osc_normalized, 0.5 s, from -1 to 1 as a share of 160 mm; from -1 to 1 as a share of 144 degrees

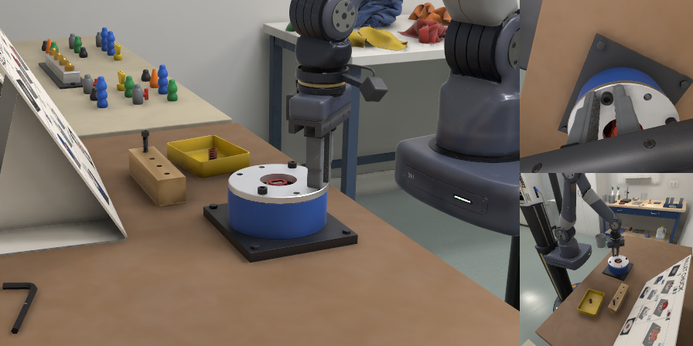R 412 49 948, -1 -1 -100, 83 56 -1, 19. Base. Camera 1043 947 1329, -48 -81 -33, -86 51 0

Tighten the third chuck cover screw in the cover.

[-0.003, -0.001, -0.003, 0.003, 0.001, 0.337, 0.66, 0.000, 0.000, 0.000]
